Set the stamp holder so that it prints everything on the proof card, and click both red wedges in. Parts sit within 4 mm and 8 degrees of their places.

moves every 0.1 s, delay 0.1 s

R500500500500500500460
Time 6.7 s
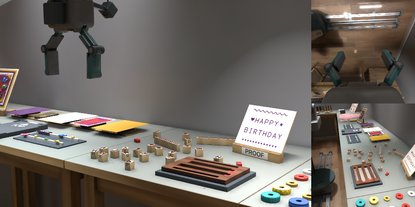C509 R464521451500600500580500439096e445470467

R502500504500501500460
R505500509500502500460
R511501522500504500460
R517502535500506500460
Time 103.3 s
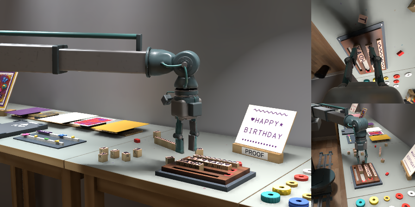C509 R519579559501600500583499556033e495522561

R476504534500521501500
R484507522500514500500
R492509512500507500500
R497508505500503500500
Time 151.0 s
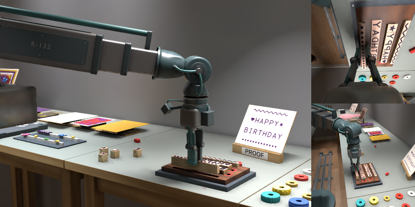C509 R525582537500600500561500579011e500521534

R500504500503500504500
R501505499503500504500
R501505500
R501504499
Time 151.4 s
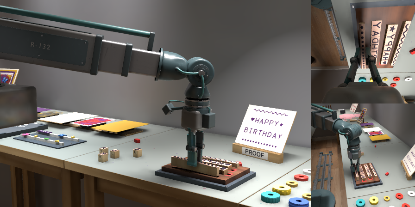C509 R525583537496600503561500579011e502522533

R501504499500500499500
R501505499499500498500
R500506500498500497500
R499506501497500497500
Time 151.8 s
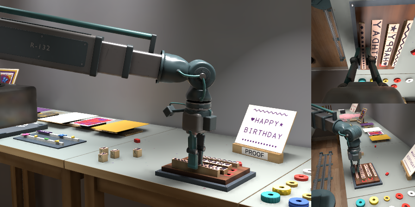C509 R525585536497600503561500580011e502523533

R499506501498500498510
R499504501499500498505
hold
hold
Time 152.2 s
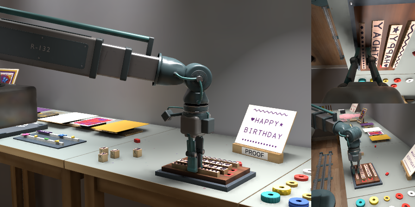C509 R525587537500600500561500579014e501525534

R500500500
hold
hold
R500493500
R500486500
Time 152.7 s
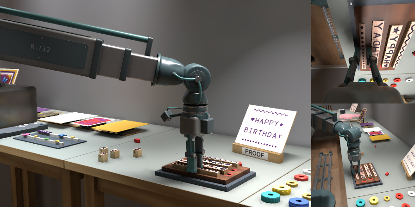C509 R525587537500600500561500579016e500525534

R499480503499500500500
R496480509498501499508
R491486521496502496500
R486493535494503493500
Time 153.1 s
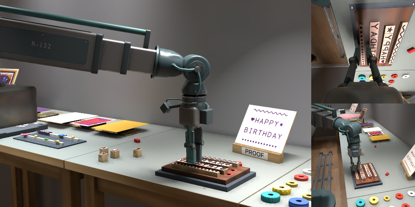C509 R524580539501600499561500579016e499520536

R480499550491504489500
R476500561489505487500
R473500568488506486500
R473499570488506485500
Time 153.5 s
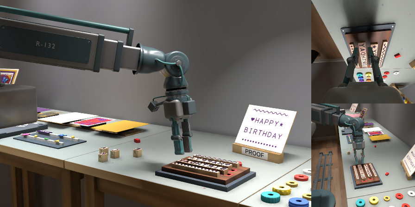C509 R517580556514598487565501576024e488519553

R472499571488506486500
R472500571487506486500
R472500571487506487500
R472500571487506487500
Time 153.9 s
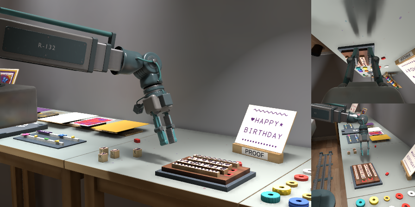C509 R507579581529591470571501571024e472522580

R472499570487506487500
R472499570486506487500
R472499570486506487500
R472499571485507488500
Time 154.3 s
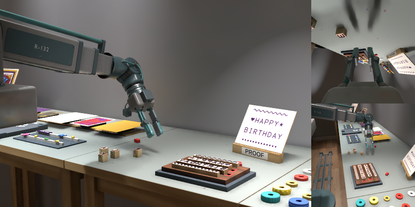C509 R497579606541578453576500565024e460528610

R472499571485507489500
R472499570485506489500
R474500564486506490500
R477502556488505491500
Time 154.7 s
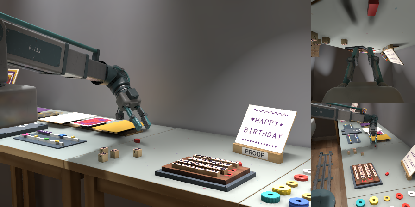C509 R486578631547562437580500559024e450536642

R483508542491504494500
R489514528494502496500
R494517514496501498500
R498517505
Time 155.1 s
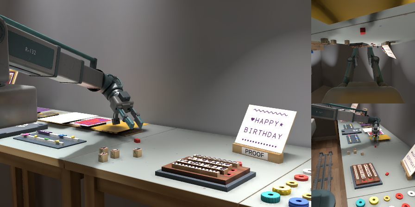C509 R480581646548551429583500556024e444545663

R499512501
R500507500
hold
hold
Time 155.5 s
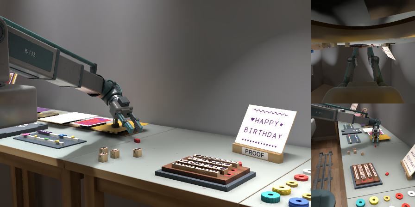C509 R480585646548549428583500556024e444550665

hold
R501507500501501500500
R501513501
R501518501
R500517501
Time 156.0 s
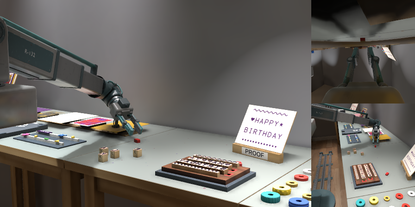C509 R480588647548550428583500555024e444551665

R499512500
R499507500500500500483
R500504500
hold
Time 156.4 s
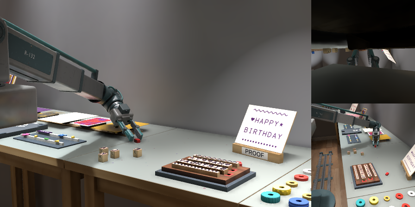C509 R480592647548550428584499555024e444555666

hold
hold
hold
R500500500
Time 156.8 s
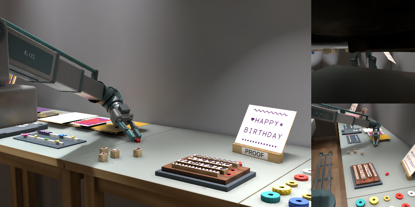C509 R480592647548550428583499555013e444556666

R500491500
R500480499
R501467498
R503460495501500501500
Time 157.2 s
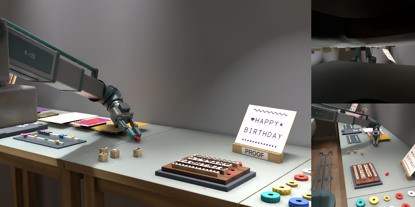C509 R480590647548550428583500555013e444553666

R509463487504499503500
R517471475508498506500
R527484459513496509500
R535494447517495512500
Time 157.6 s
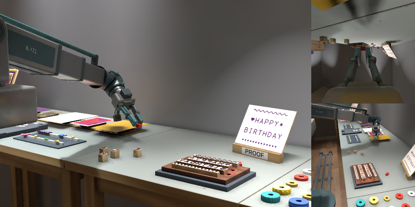C509 R483577643547555431583500556013e447540660

R540500440520495514500
R542501437521494515500
R542502436522494516500
R542501436522494516500
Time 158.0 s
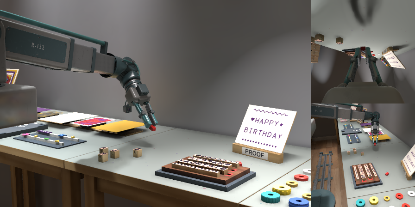C509 R496576623539576448580501561013e461528632

R542501436521494516500
R543500436520494517500
R543500435520494517500
R543501435519494518500
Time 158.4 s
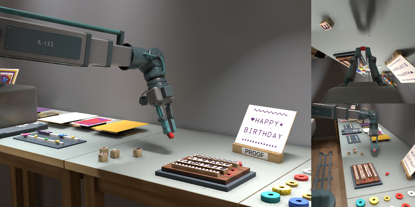C509 R512576600524593473575500566013e479520600

R542500435519494518500
R542500436518494518500
R542500436518495518500
R542500435518495519500
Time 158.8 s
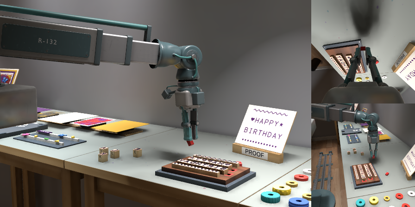C509 R527577577503600497570500572013e502517570

R542500435518494520500
R541500436517494520500
R538501441516494518500
R534502448513495516500
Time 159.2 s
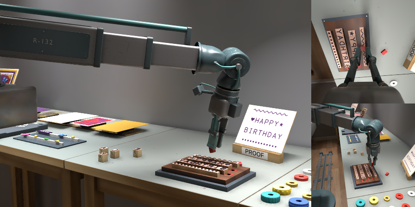C509 R542577554479596519565500576013e529519541

R525507461510496513500
R517512474506498509500
R508516487
R503515495
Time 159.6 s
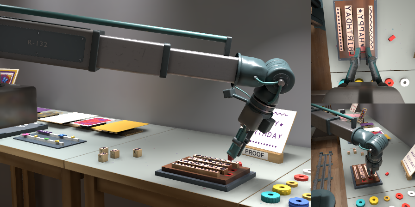C509 R552579539461587530561500579013e549525522

R500511499500500500500
R500507500
hold
hold
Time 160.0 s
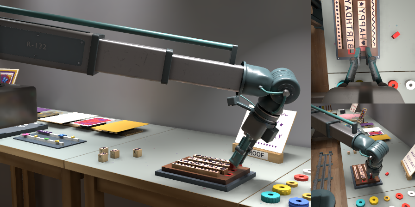C509 R553583538460587531561500579013e551529521

hold
R500500500
R499501500
R499503501
R499505501
R500506501
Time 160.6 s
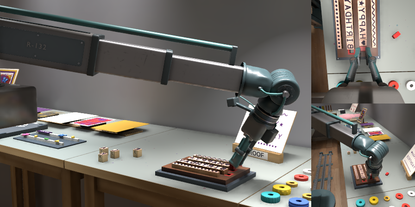C509 R552584538461587531561500579013e550530521

R500506500
R500507500500500500510
R500506500500500500505
hold
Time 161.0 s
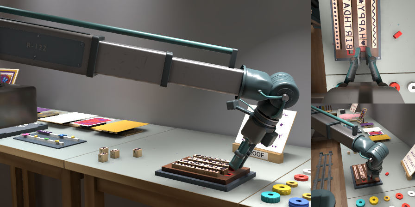C509 R552586538460587531561500579013e550532521

hold
hold
hold
R499497500498500497500
R499494500495500493500
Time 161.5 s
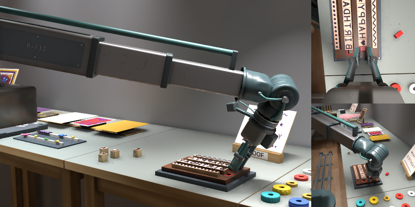C509 R552587538460587531561500579018e550533521

R498492501489500486500
R498493502484500481483
R497495502481500477500
R498497502481500476500
